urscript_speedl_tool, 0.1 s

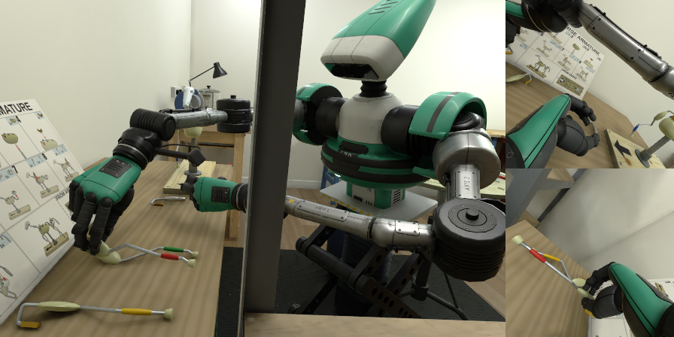R -229 261 457, -28 95 -13, -12 -17 -98, 8, tips 15 37 124, 24 61 125, 6 60 125, -10 42 57, -22 41 51. L -112 250 751, -39 22 89, 92 11 38, 22, tips 15 -28 124, 24 -65 126, 6 -65 125, -10 -40 66, -21 -39 60. Base. Camera 1190, 2 26 96, 100 -7 0

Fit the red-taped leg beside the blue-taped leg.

speedl(in_tool([-0.061, 0.020, -0.213, -0.03, -0.21, 0.05]), a=5) # right
rq_move(255) # right
set_thumb([0.000, 0.000, 0.000]) # right
set_index([0.000, 0.000, 0.000]) # right
set_middle([0.000, 0.000, 0.000]) # right
set_ring([0.000, 0.000, 0.000]) # right
set_little([0.000, 0.000, 0.000]) # right
speedl(in_tool([0.000, 0.000, 0.000, 0.00, 0.00, 0.00]), a=5) # left
rq_move(196) # left
set_thumb([0.000, 0.000, 0.000]) # left
set_index([0.000, 0.000, 0.000]) # left
set_middle([0.000, 0.000, 0.000]) # left
set_ring([0.000, 0.000, 0.000]) # left
set_little([0.000, 0.000, 0.000]) # left
set_base([0.000, 0.000, 0.00])
